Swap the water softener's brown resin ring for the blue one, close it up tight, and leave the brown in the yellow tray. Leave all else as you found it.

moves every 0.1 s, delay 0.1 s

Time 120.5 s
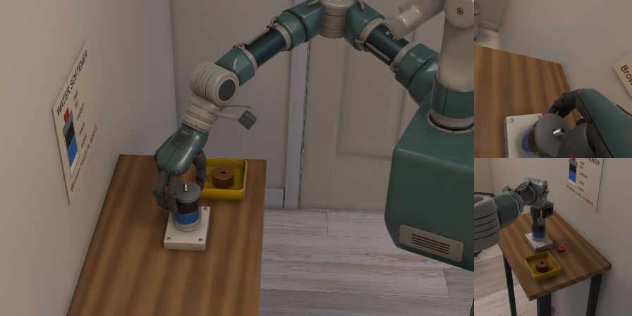C536 R479722521500600500433500426064t515507624i524586625m506586626r490540564l478539557e559658591

R501471499e497496496
R499472503l501500502
R496478508
R491491517
R488505523
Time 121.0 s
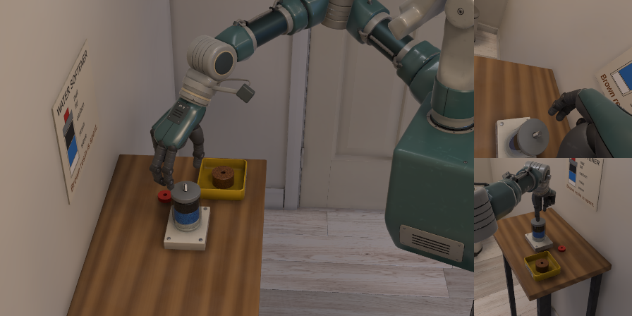C536 R478709524500600500433500426063t515508624i524586625m506586626r490540566l479539559e561653591

R488522525
R489534523e489531500
R489541523e487534498
R488541523e487537497
R490538521e486536495
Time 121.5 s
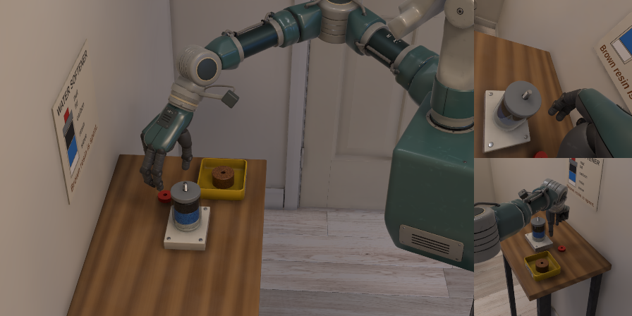C536 R470723538500600500433500426063t515508624i524586625m506586626r490540566l479539560e561663594

R492532518e486531493
R495523512
R497514506
R499506502
hold
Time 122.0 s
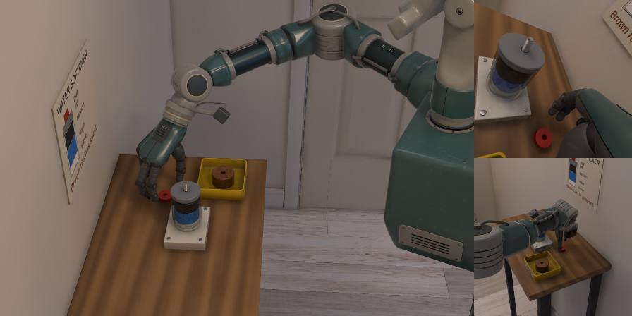C536 R466736546500600500433500426063t515508624i524586625m506586626r490540566l479539560e559673594

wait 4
R502499498
hold
hold
hold
R501505498t500506500i500495500m500495500
R500510497
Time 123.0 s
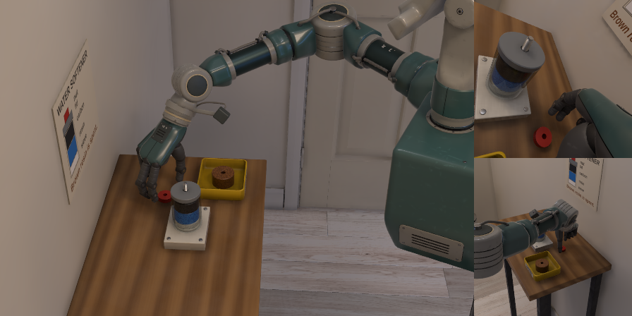C536 R466736546500600500433500426063t515508624i524586625m506586626r490540566l479539560e559673594

R501513497i500495500m500495500
R501512498t500504500i500495500m500495500
R502508499i499498500m500498499
Rt501509500i499496500m500496499r500500498l500500498
Rt501500500i500499500m500499500r500499500l500499500
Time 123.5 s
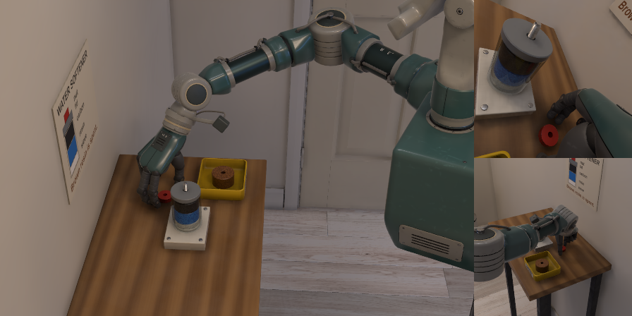C536 R466741545500600500433500426049t515515624i524579625m506578625r490540566l479539560e559676594

Rt500506500i500496500m500496500r500500499l500500499
R501500498t499501500m500498500r500500501l500500501
Rt499507500i500492500m500493500
Rt500509500i500489500m500489500
Rt501504500i500498500m500498500
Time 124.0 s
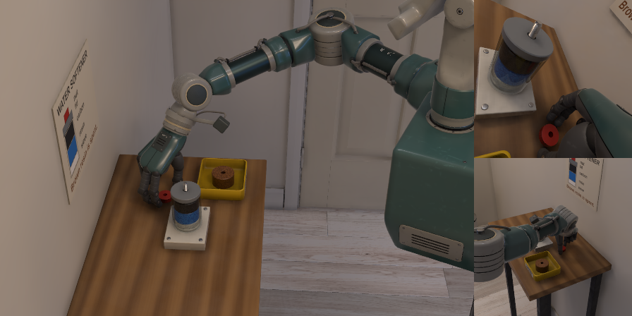C536 R466741545500600500433500426038t515521624i523573625m506574625r490540566l478539559e559676594

Rt501500500i500499500m500499500
Rt500501500i500498500m500499500
Rt500509498i500493499m500494499r500500499l501500499
Rt501517495i499490497m500491497r500500497l501500497
Rt500501500i500499500m501500500r500500501l501500500
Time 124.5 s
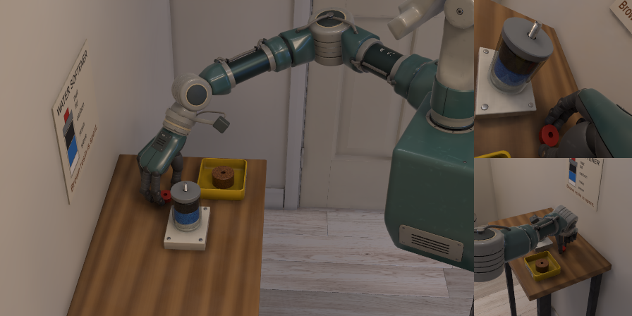C536 R466741545500600500433500426026t515526624i524567626m506567625r490540566l479539559e559676594

Rt500508498i499495499m500497499r500501500
Rt501516496i499491498m500493498r500501498l500501498
Rt502521494i498489497m499490497r500500497l500500497
R501499498r500500497l501500497
R501494498t502521494i498489497m500490497r500500497l501501498
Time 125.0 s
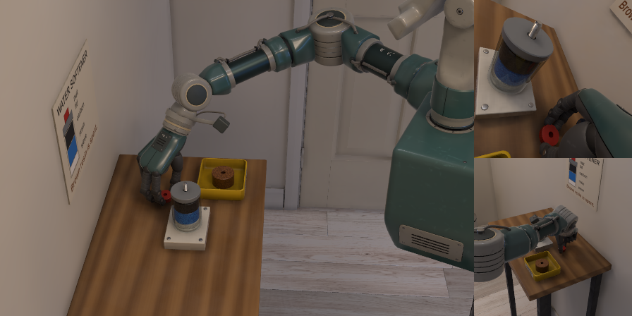C536 R466741545500600500433500426023t515528624i524565625m506567625r490541563l479540556e559676594

R502487498501498500500l501501498
R503477496500491500500m500490496r500500497l500500498
R505469492500483500500t502519494l500500498e485502487
R506469489500475500500t502518494i499490497m500491496r500501497l500500498e480503482
R507472487500470500500t502517495m500492497l500501498e472506476
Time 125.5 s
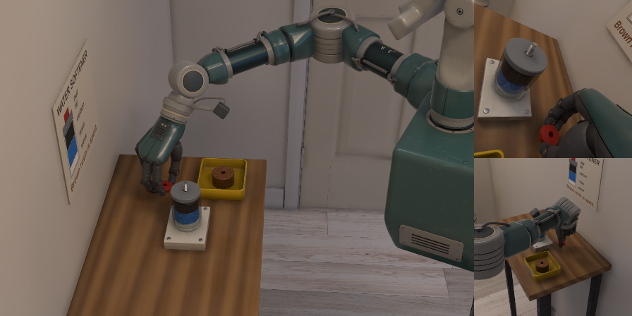C536 R467732544500600500443500418023t515528624i524566625m506566625r490540559l479540553e558674593

R507475487500468500500t502516495e470505472
R508476487500467500500t502517495r499501498
R508475486500467500500
R508475486500467500500
R509478485501468500500
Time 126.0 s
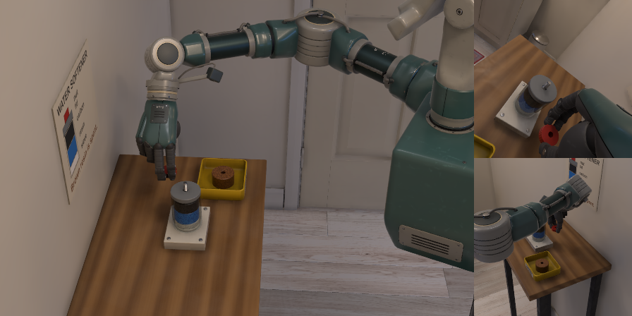C536 R470718538500600500498500400023t516528624i524565625m506566625r490542556l479541551e549672584

R511482483501468499500e468494454
R512486481501468499500
R513489479500468500500
R514494476500467500500
R515498475500468500500
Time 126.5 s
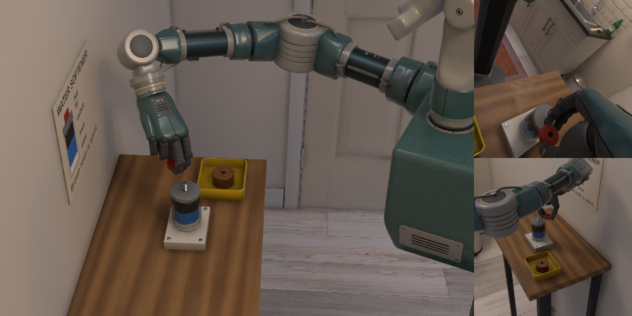C536 R475708530500600500554500416023t516528624i524565625m506566625r490542556l478541551e539668570

R514500478501475499500
R511501484501483499500
R507502491500491500500e489502475
hold
R503501500
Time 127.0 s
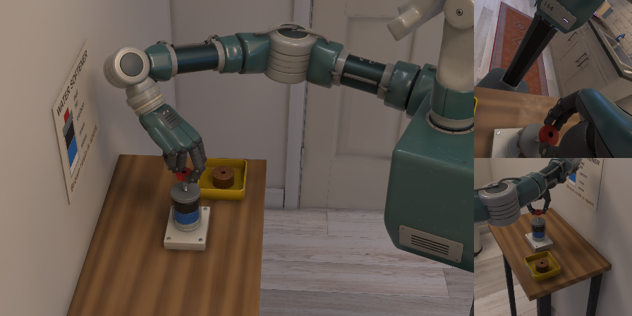C536 R479708521501600500582499443023t516528624i524565625m506566625r490542556l478541551e535667560

hold
R503501499501500500500
R503504499
R503506499
R503508500
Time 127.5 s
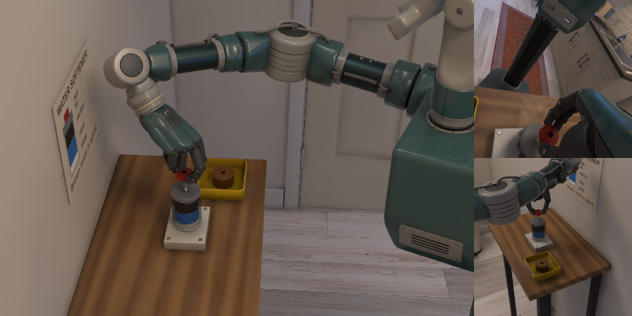C536 R479708521500600500582500443023t516528624i524565625m506566625r490542556l478541551e535667560

R503508500
R504508499
R504507498
hold
hold
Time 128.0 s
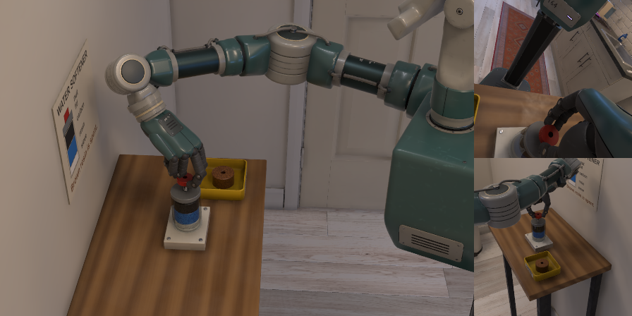C536 R480711521500600500582500443023t516528624i524565625m506566625r490542556l478541551e535669561

hold
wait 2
R503501499
hold
R503502500
hold
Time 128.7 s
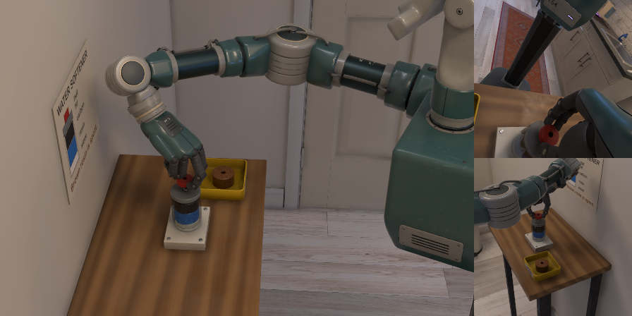C536 R480712521500600500582500443023t516528624i524565625m506566625r490542556l478541551e535669561

hold
R503503499
R503506499
R503507499
R503506499500501500500
